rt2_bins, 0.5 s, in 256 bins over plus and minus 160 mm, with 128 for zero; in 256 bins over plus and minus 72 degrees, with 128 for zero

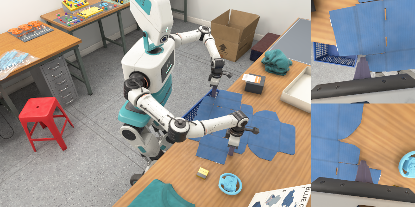R 557 -196 12, 0 -1 -100, -2 -100 1, 0. L 378 245 9, 0 1 -100, -2 -100 -1, 0. Base. Camera 517 -1008 1058, -31 67 -67, 93 37 -6

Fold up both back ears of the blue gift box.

0 134 123 148 128 128 128 255 132 132 148 128 128 129 254 128 128 128
